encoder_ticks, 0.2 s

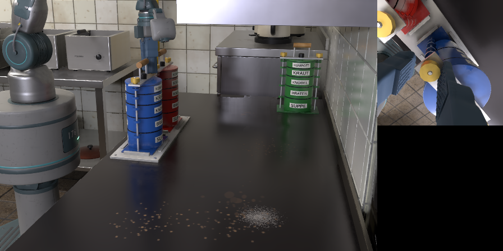R joints 10 11 114 -4 52 142, 482 -94 239, 3 -6 -100, 50 -87 7, 33. Torso joints 19. Base. Camera 770 -1426 505, -12 94 -32, 99 13 0
2164,2176,3341,2005,2645,3667,33,19,0,0,2048

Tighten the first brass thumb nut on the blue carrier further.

2167,2177,3340,2013,2639,3529,33,19,0,0,2048
